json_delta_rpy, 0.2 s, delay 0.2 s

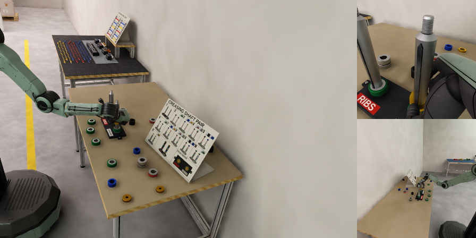R 698 -49 79, -26 46 -85, 87 49 0, 19, tips 23 30 129, 23 82 130, 8 54 76, -13 52 68. Base. Camera 701 -1427 947, 23 83 -51, 97 -19 13

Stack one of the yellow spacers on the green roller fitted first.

{"arm": {"position": {"x": -1.0, "y": -0.6, "z": -8.5}, "grip": 0.03, "ring": {"ring_x": 0.0, "ring_y": 0.0, "ring_z": -0.9}}}
